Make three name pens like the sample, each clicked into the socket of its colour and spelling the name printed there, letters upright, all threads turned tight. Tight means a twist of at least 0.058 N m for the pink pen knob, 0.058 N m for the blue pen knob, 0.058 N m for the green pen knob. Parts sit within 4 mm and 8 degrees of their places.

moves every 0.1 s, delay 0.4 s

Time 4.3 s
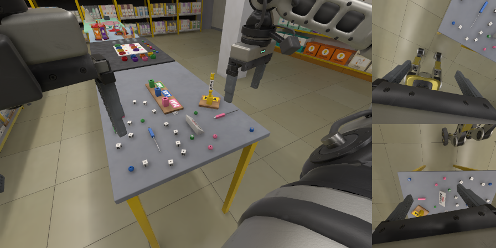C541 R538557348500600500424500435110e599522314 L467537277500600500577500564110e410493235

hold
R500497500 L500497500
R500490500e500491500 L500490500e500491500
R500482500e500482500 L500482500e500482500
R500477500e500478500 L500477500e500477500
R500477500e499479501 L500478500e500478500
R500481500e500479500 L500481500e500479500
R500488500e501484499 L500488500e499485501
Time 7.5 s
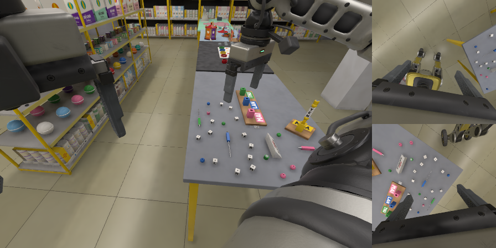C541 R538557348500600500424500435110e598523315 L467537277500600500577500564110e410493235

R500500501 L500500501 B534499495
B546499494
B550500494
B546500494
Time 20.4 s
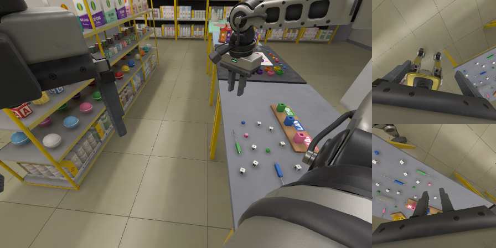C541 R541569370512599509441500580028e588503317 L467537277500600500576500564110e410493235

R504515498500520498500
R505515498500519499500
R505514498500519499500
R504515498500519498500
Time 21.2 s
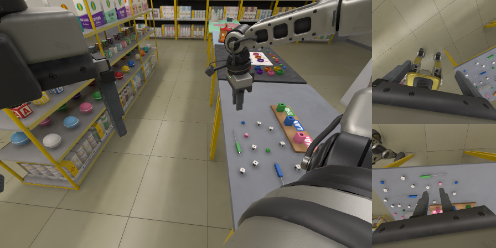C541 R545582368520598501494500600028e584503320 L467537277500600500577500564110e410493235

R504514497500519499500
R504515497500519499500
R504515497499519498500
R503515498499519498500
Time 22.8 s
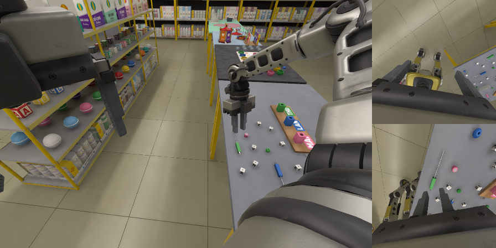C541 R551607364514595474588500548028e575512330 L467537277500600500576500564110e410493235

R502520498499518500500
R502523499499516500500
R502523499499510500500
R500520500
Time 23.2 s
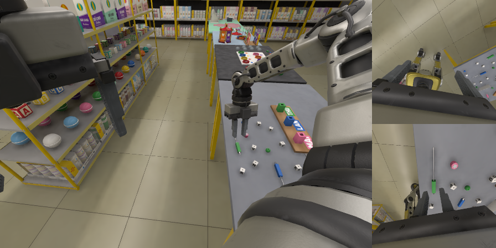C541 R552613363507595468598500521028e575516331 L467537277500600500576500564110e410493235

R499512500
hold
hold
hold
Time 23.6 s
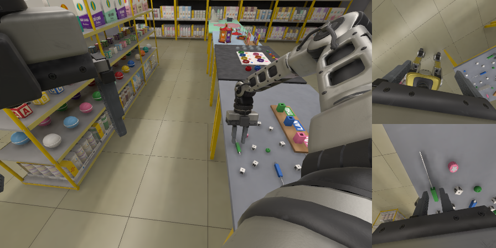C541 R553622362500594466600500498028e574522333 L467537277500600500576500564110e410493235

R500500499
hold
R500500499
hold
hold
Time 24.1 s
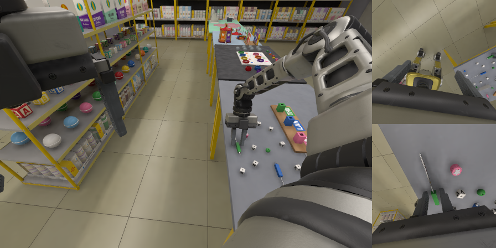C541 R553625362499594466600500498028e573523334 L467537277500600500576500564110e410493235

R500500500500500500473
hold
hold
hold
R501498501501500500500
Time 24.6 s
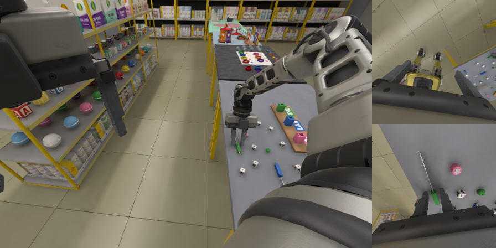C541 R553625362499594466600500498028e573523333 L467537277500600500576500564110e410493235

R506490505504500500500
R513481511508500500500
R521481518513501499500
R527485523517501499500e524487482
R530489525519501499500
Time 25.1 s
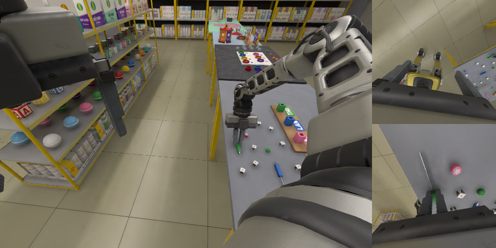C541 R553625362499594466600500498011e573523333 L467537277500600500576500564110e410493235

R530491526520501499500
R529492526520501499500
R530490527520501498500
R531489527520501498500
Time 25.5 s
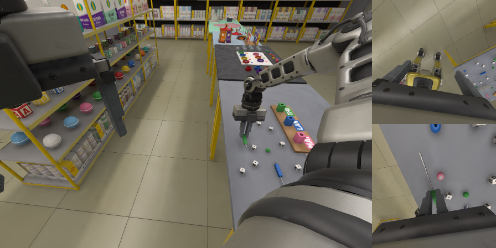C541 R559619368500598480600500497011e583518327 L467537277500600500577500564110e410493235

R530490526519501499500
R530490526519501498500
R530489526520501498500
R530488526520501498500
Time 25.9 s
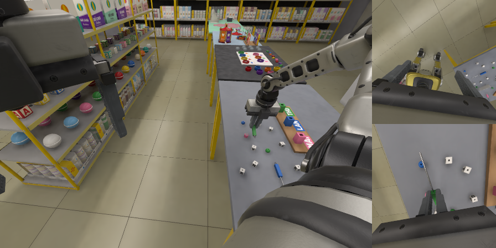C541 R573614381500599513600500496011e589513321 L467538277500600500576500564110e410493235

R531488526520501498500
R531488526519501498500
R530489525519500499500
R530488525520501499500
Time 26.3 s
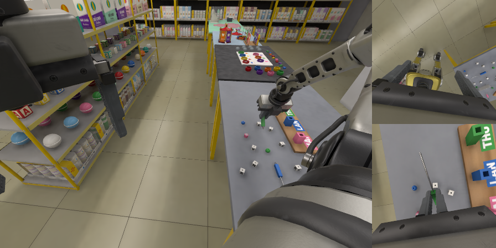C541 R586610392502591541600500494011e590510318 L467538277500600500576500564110e410493235

R531487525520501498500
R530486526520501497500
R530487525520501498500
R531487524520501498500
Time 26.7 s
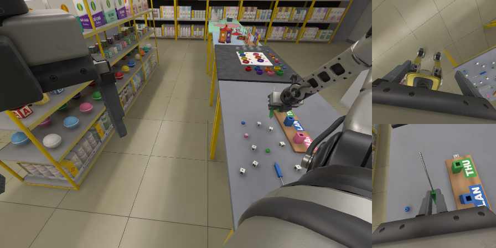C541 R599605404504576565600500494011e590511319 L467538277500600500576500564110e410493235

R529489521519501498500
R521497516514501499500
R513506509508501499500
R506506504
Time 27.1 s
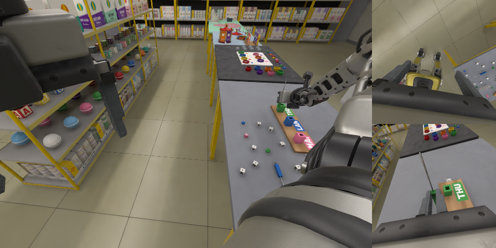C541 R610600413506557582600500492011e591518321 L467538277500600500576500564110e410493235

R501502501501500500500
hold
hold
R500506501498500499500
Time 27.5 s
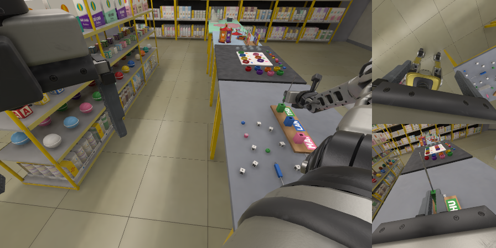C541 R621598422508535593600500491011e597534317 L467538277500600500577500564110e410493235

R500510501496500498500
R500510501496500497500
R500508501497500497500
R499507501498500498500
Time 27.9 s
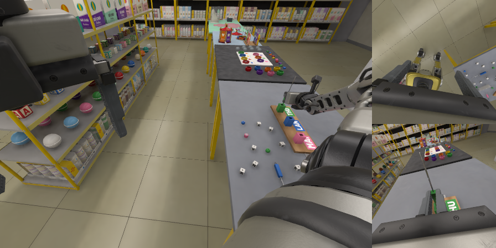C541 R621599422508534594600500491011e597536317 L467538277500600500576500564110e410493235

R499506500
R499504501
R499505502
R498505502
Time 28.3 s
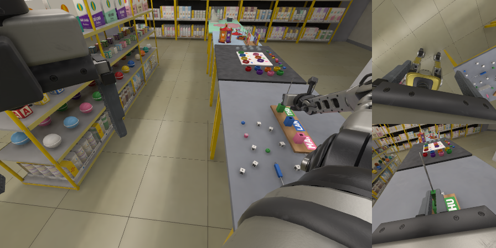C541 R621602423510538592600496491011e598540316 L467538277500600500576500564110e410493235

R498506502500500501500
R500507500503500503500
R502508498505500505500
R501508498504500504500
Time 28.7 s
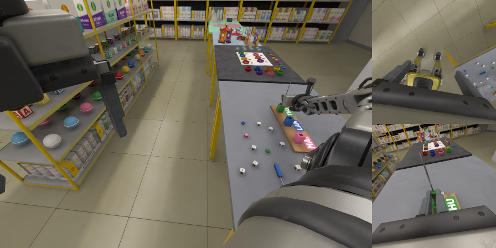C541 R621603423510539592599495491011e598542316 L467538277500600500576500564110e410493236

hold
R500508500499500501500
hold
hold
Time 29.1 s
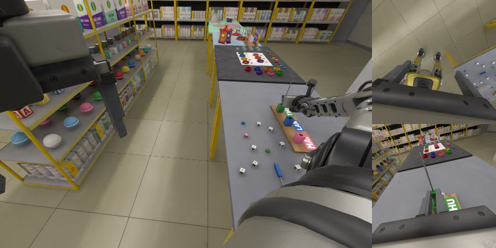C541 R621603423509535593600498491011e598544315 L467538277500600500577500564110e410493236

R500502500
R500497500
R500491500
R500487500
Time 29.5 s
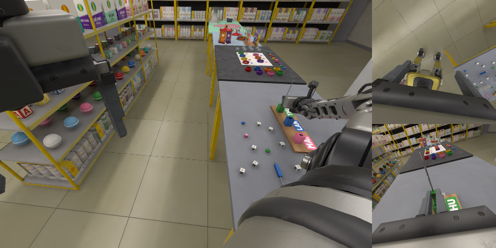C541 R621603423508533594600500491011e598545315 L467538277500600500576500564110e410493236

R500491500
hold
R500500500
hold
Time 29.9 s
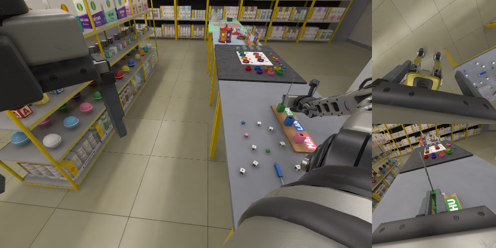C541 R621603422508535593600500491011e598540315 L467538277500600500576500564110e410493235

hold
R500503499498500499500
R500506498496500497500
R499508499496500497500
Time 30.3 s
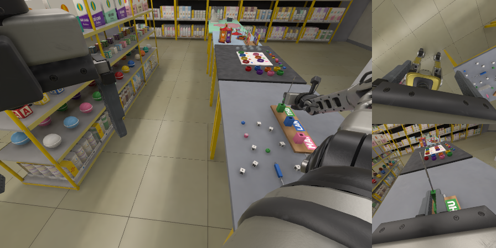C541 R621600422508534594600500491011e597538316 L467538277500600500576500564110e410493235

R499508501497500497500
R499508501
R500506500
R499505500
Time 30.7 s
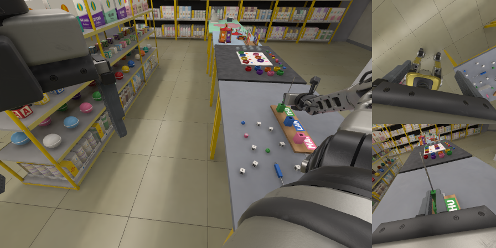C541 R621601422509537593600498491011e597537316 L467538277500600500576500564110e410493235

R498505501
R498505502
R498506502
R501506499502500503500
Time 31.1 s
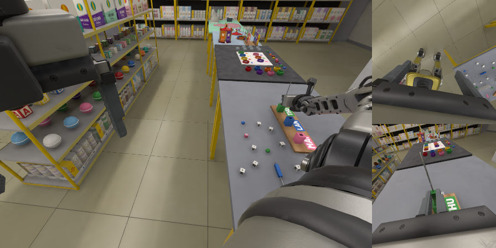C541 R621603423510538592599495491011e598541316 L467538277500600500576500564110e410493235

R502501496505500505500
R502501497504500504500
hold
hold
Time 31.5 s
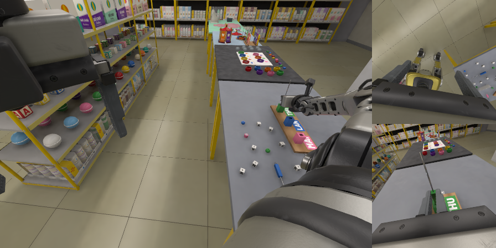C541 R620605423510539591599495491011e598543315 L467538277500600500576500564110e410493235

R500506499
R500512498
R500521495497500500500
R500527492495500500500
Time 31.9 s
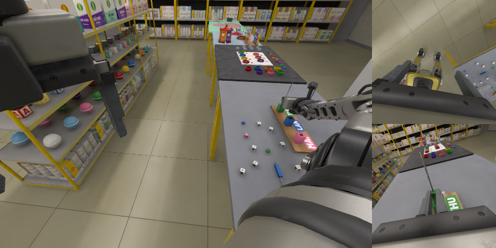C541 R621605422508534594600500491011e598545314 L467538277500600500576500564110e410493235

R499528490494500501500
R498531487493500501500
R498532486492500501500
hold
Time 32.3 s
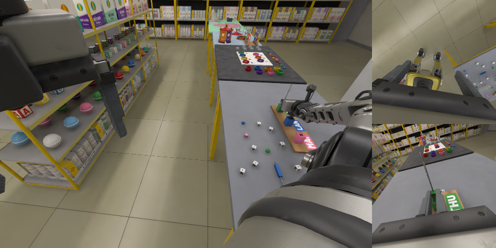C541 R621608422508534594600500491011e597550314 L467538277500600500576500564110e410493235

hold
R499515494495500501500
R500500501499500500500
R501496502
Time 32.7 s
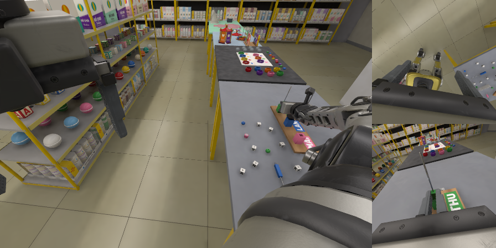C541 R622610422509534594600500491011e597553314 L467538277500600500577500564110e410493236

R501496502
hold
hold
hold
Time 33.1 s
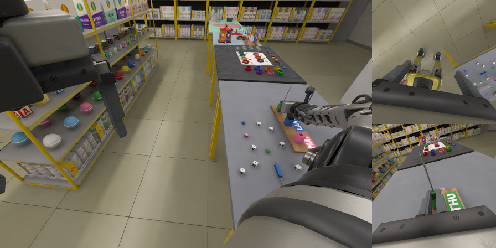C541 R621610422508534594600500491011e597552314 L467538277500600500576500564110e410493235

R501496502501500500520
hold
hold
hold
R500499498
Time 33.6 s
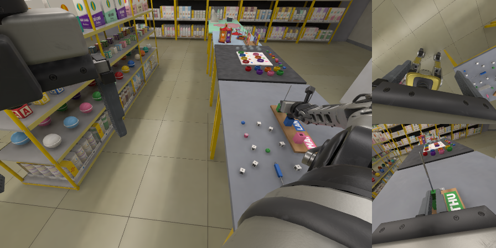C541 R621610422508535593600500491011e597551314 L467537277500600500576500564110e410493235

R498495492499499500500
R494492484499498500500
R492492480498498500500
R484495470495495500500
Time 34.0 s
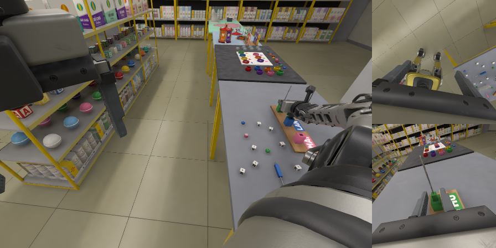C541 R621609423508534594600500491031e597551314 L467538277500600500576500564110e410493235

R475497459492491500500e472442525
R471498451489489500500
R470499450488489500500
R468503450487488499500
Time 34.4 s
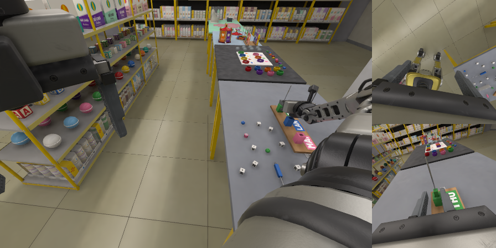C541 R619607417506535593600500493031e598538316 L467538277500600500576500564110e410493235

R466506451487486499500
R465509451488486499500e483482505
R465513451488486498500e484487505
R466517452487486497500e488492504
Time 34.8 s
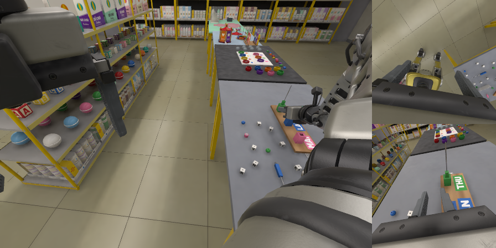C541 R610605400495546588600499506031e586516324 L467537277500600500576500564110e410493235

R467520453487486497500e491496504
R471524458489487497500e496503504
R477527466492490497500
R486526479495494498500
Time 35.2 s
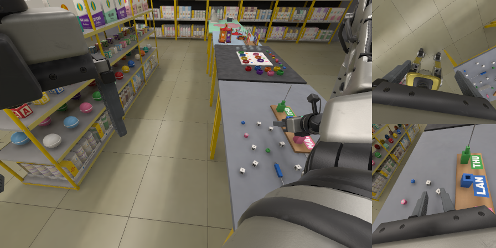C541 R596608379481562577597499524031e579508326 L467537277500600500576500564110e410493235

R494521492
R499514498499499500500
hold
hold
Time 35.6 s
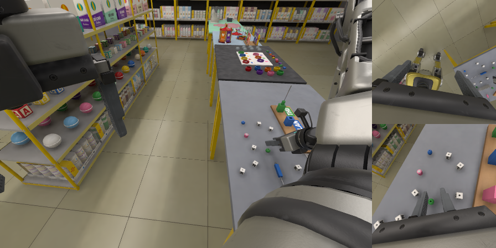C541 R582619358472575559590500544031e577508327 L467537277500600500577500564110e410493235

hold
R500500501500500500469
hold
hold
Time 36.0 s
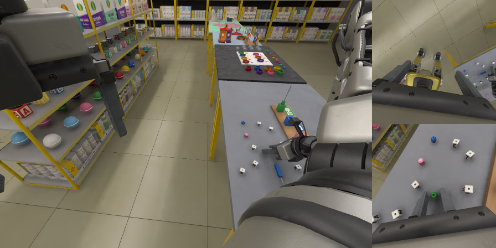C541 R581625356471577557589500546031e580513327 L467537277500600500576500564110e410493235

hold
R501496502500501500500
R505485508500504500500
R510475517500508500500
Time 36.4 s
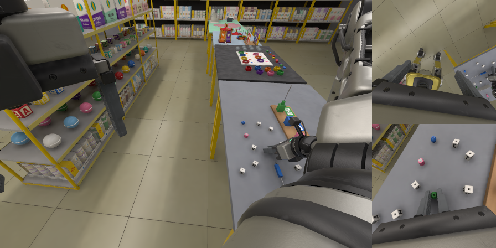C541 R581625356471577557589500546017e580513327 L467537277500600500576500564110e410493235

R517471529500512500500e482478501
R523471538500516500500e482481501
R526474541500518500500e485484500
R527475541500519500500e490488499
R526475541500519500500e492490498
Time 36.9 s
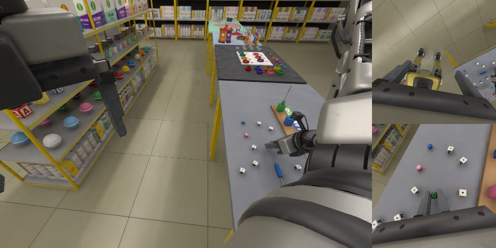C541 R583619360474577559591500540017e577508327 L467537277500600500576500564110e410493235

R526475541500519500500e494493499
R526476541501519500500e496496500
R525476540501518500500e498499500
R524478537500517500500e497503502
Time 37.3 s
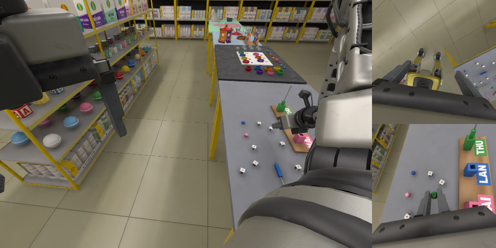C541 R592609375487577563598500520017e570501327 L467537277500600500576500564110e410493235

R523479535500517500500e490507508
R523479533500517500500e477515517
R522479533500516500500e469525522
R520482531500515500500e472532521
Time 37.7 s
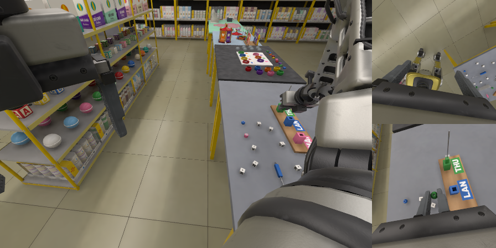C541 R604597394507577564599500489017e569499327 L467537277500600500576500564110e410493235

R517484527501513500500
R515487525501512501500e498528508
R513491521500511501500e515520502
R511499516500509500500e523513497
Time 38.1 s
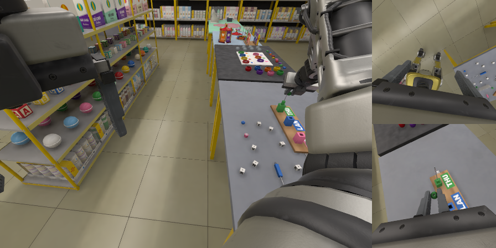C541 R614588409522577560594500466017e560505333 L467537277500600500576500564110e410493235

R508503510501506500500e519508495
R505502504e511505498
R501500501e503501499
hold
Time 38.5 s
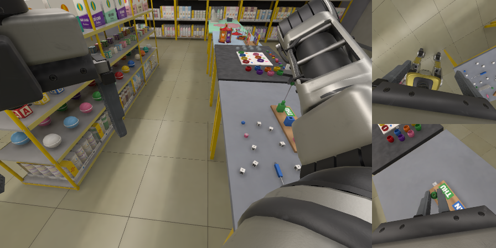C541 R620583420532577555587500450017e559517337 L467537277500600500576500564110e410493235

hold
R500505499
R500509499501500500500
R500507499
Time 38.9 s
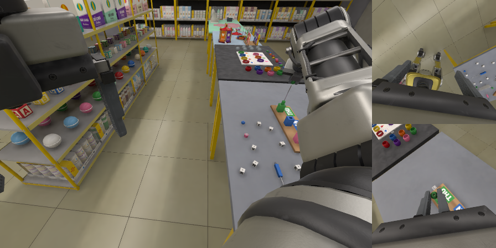C541 R622583423535577554584500446017e564520336 L467537277500600500576500564110e410493235

hold
hold
R500501500499497500500
R500503501499495500500
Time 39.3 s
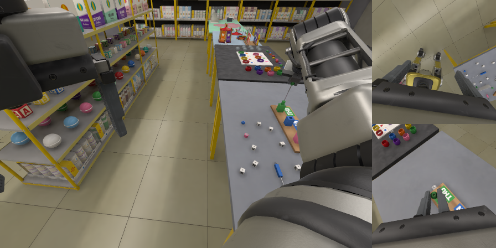C541 R622585423535577554584500446017e564520336 L467537277500600500576500564110e410493235

R500507501500495500500
R500510501500495500500
R500512500500495500500
R500511500500496500500
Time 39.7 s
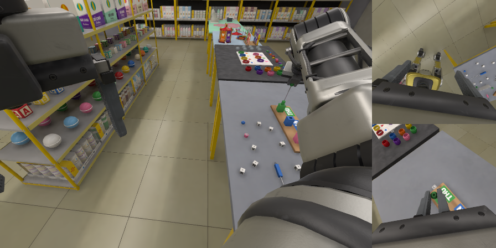C541 R622586423534577555585500447017e564520336 L467537277500600500576500564110e410493235

R500507500500497500500
hold
hold
R500500500
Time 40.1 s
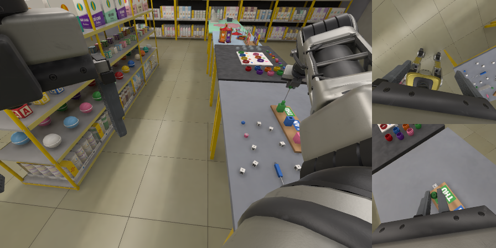C541 R622589423530577557588500453017e568522335 L467537277500600500577500564110e410493235

R500505500e503504499 L500505500e500505500
R500513500e503512499 L500513500e500514500
R500521500e501520500 L500521500e500521500
R500525500e500524500 L500525500e499523500
